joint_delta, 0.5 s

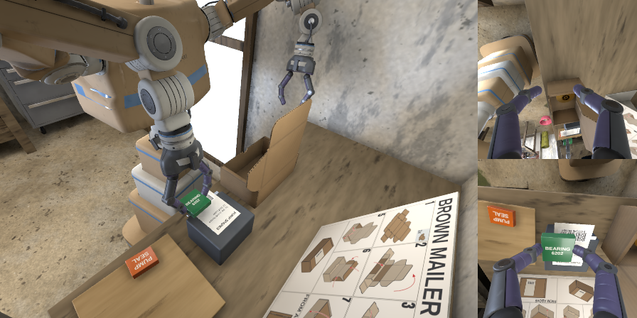R joints 129 36 -125 119 -65 11 85, 394 -277 959, 17 -2 -99, 13 99 0, 46, tips 0 -31 146, 0 32 146. L joints 128 33 -118 101 -60 29 -30, 432 199 1016, 9 -26 -96, 97 -18 14, 52, tips 0 35 146, 0 -34 147. Torso joints 472. Base. Camera 622 -508 1357, -36 67 -65, 85 52 7

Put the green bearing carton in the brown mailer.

R488477514489520503409485t500518495i500475492 L500501500501500500500501t500500499i500500500 B500500500
